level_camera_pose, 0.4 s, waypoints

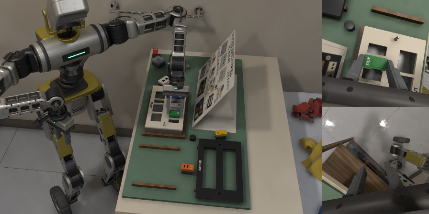R -368 1180 1114, 0 100 0, -80 0 60, 40. L 71 1229 1325, -4 88 -47, -99 1 11, 47. Base. Camera 1311, 1 67 74, 100 -1 0
R408795529500600500420500560040 L518807581496588453401501511047 B500500500

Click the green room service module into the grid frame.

R408795528500600500420500560040 L518813581495589455401500511037
